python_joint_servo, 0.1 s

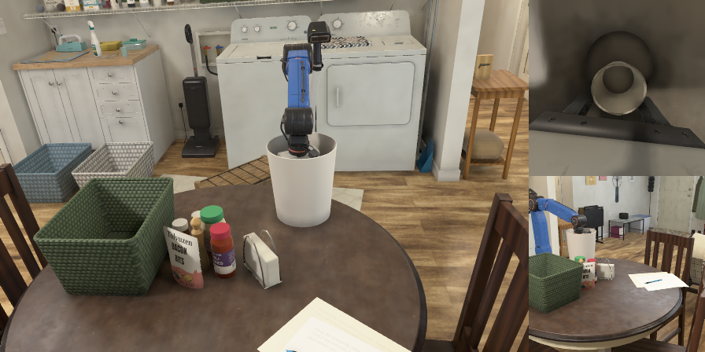R joints 43 -12 116 -2 79 155, 559 -343 812, -8 3 -100, -30 -95 0, 85. Camera 1512 -1190 1542, -71 53 -46, 62 78 -7
arm.servo_j([0.745, -0.201, 2.032, -0.030, 1.381, 2.713])
arm.gripper.move(0.085)

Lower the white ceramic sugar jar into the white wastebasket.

arm.servo_j([0.745, -0.201, 2.031, -0.030, 1.382, 2.714])
arm.gripper.move(0.100)
